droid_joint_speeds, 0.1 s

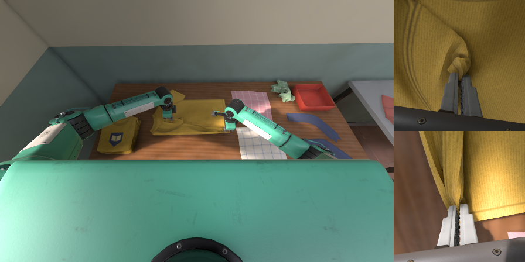R joints 29 33 -54 100 42 -91 -40, 499 -179 805, 0 1 -100, 100 0 0, 4. L joints 52 32 -79 87 58 -78 -35, 576 163 808, 1 -1 -100, 100 0 1, 5. Torso joints 754. Base. Head 0 63. Camera 119 0 1525, 45 0 -89, 0 -100 0

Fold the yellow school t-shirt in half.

[0.03, -0.03, 0.00, -0.08, 0.02, 0.01, -0.04, 0.83, 0.09, -0.03, -0.14, -0.12, 0.10, 0.11, -0.02, 0.92, 0.009, 0.000, 0.000, 0.00, 0.00, 0.00]
